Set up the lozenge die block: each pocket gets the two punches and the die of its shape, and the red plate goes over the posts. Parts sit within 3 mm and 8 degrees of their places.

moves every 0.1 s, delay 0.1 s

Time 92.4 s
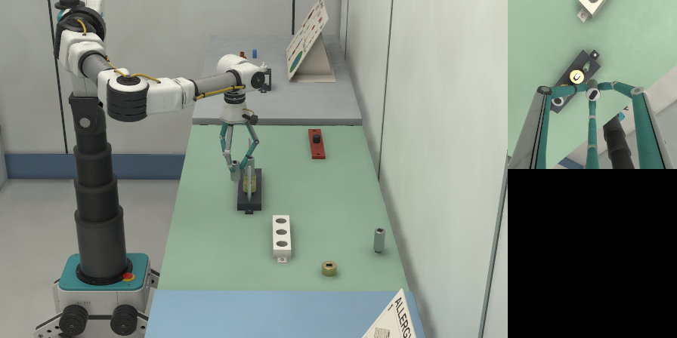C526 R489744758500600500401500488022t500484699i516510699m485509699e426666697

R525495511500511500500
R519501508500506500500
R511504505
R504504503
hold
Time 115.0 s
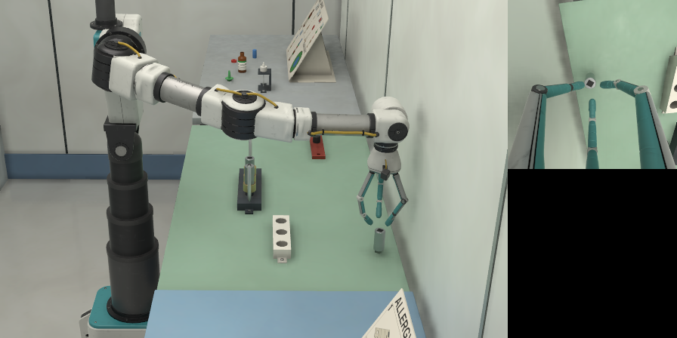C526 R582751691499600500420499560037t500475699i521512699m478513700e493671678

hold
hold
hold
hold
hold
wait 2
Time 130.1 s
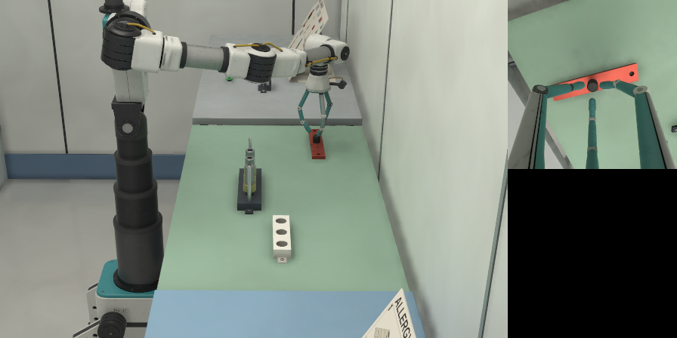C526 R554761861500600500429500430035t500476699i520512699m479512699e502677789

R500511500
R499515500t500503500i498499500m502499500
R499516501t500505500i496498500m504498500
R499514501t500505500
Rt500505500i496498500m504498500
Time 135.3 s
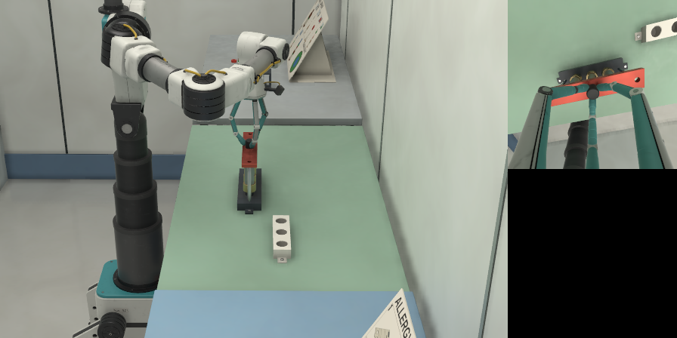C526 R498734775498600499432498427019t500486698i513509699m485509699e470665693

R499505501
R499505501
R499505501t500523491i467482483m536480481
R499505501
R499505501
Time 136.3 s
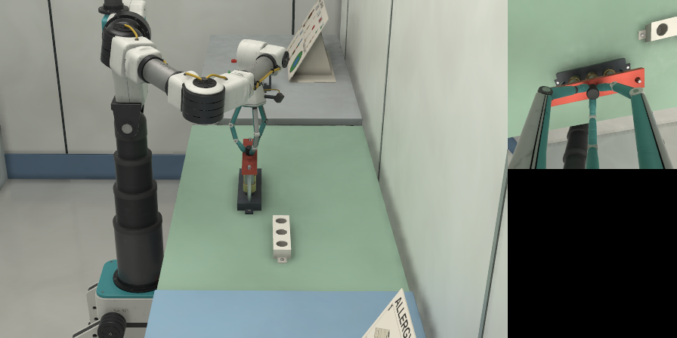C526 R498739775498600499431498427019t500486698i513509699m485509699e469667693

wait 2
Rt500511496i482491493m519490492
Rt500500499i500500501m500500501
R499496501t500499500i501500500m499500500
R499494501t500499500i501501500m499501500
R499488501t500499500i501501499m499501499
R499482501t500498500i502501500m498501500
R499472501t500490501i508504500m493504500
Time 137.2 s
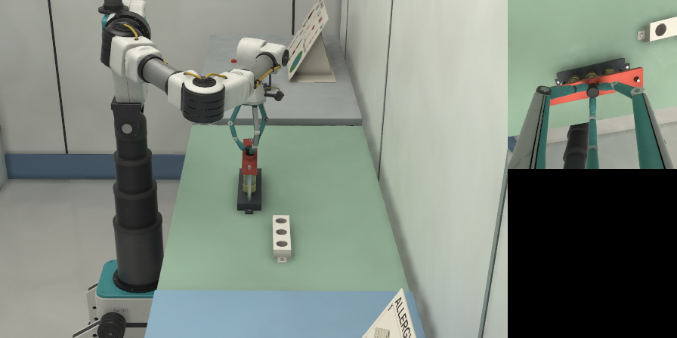C526 R498736774498600499432498427025t500483698i516510699m482511699e470666693

R499464502t500485501i512506500m488506500e499483497
R499458502t500484501i513507500m488506500
R499458502m492504500
R499463501i505502500
R499470501
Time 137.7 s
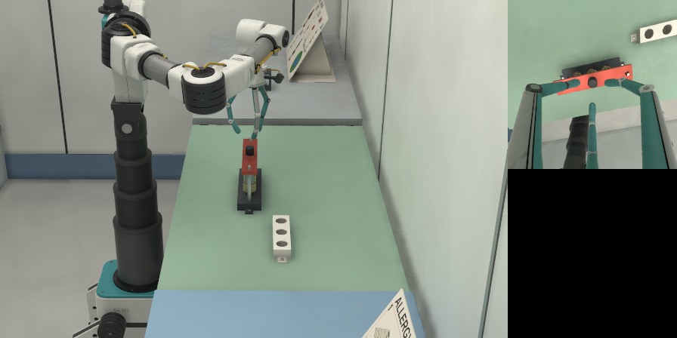C526 R498723775498600499432498427058t500465700i530518699m469518699e470661693

R499481501t500499500
hold
R499496501
hold
R499498501
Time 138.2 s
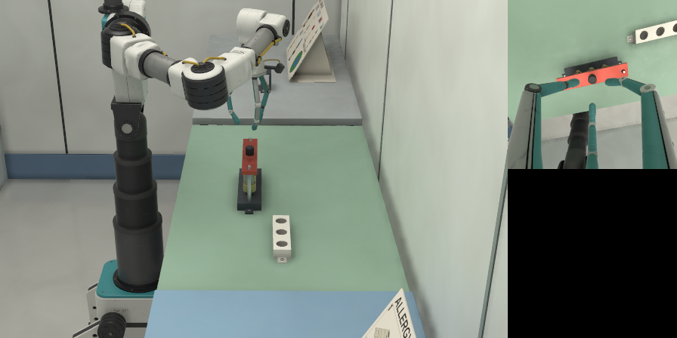C526 R498717775498600499432498427059t500464700i531518699m469518699e471658693

hold
hold
hold
R499499502
hold
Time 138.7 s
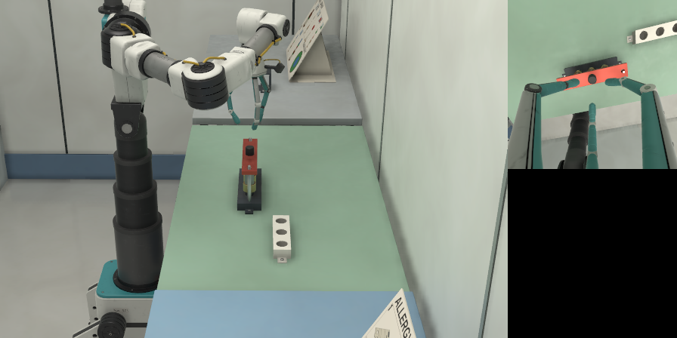C526 R498716775498600499432498427059t500464700i531518699m469518699e471658693

hold
hold
hold
hold
hold
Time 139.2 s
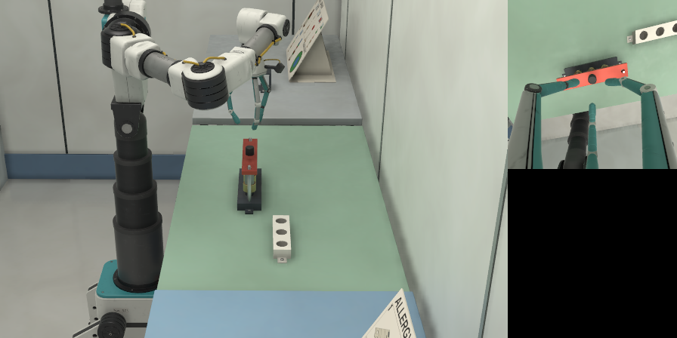C526 R498716775498600499432498427059t500464700i531518699m469518699e471658693

done
